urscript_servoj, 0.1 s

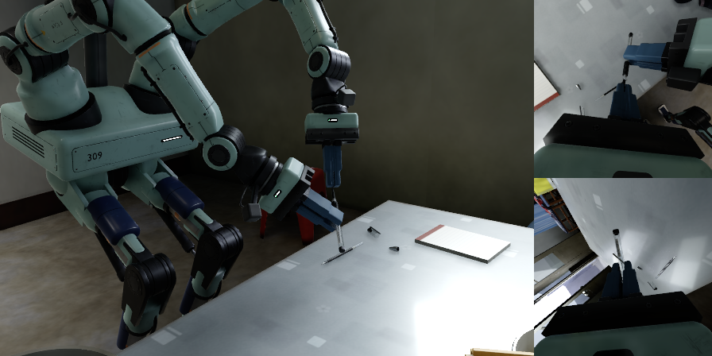R joints -7 60 0 89 149 25 100, 517 23 109, 64 49 -59, -64 -8 -77, 8. L joints 5 44 11 87 -17 24 142, 474 89 156, 26 -34 -91, -74 -67 3, 1. Torso joints 141. Camera 965 -635 419, -64 71 -28, 75 66 -5
servoj([-0.1187, 1.0410, -0.0053, 1.5514, 2.5919, 0.4371, 1.7430]) # right
rq_move(233) # right
servoj([0.0808, 0.7731, 0.1972, 1.5222, -0.3044, 0.4125, 2.4748]) # left
rq_move(253) # left
set_torso([0.141])

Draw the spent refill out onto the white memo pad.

servoj([-0.1194, 1.0405, -0.0061, 1.5523, 2.5928, 0.4379, 1.7426]) # right
rq_move(255) # right
servoj([0.1698, 0.6542, 0.2354, 1.6671, -0.2822, 0.3898, 2.4162]) # left
rq_move(255) # left
